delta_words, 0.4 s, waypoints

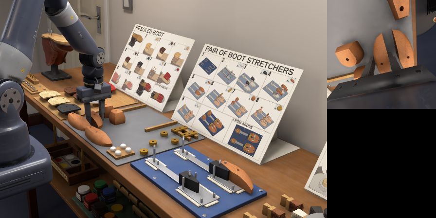R -232 560 1351, 0 100 0, -81 0 -58, 39. Base. Camera 577, 1 36 93, 100 -2 0

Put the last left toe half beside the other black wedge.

R right 8 up 42 near 9 close 10
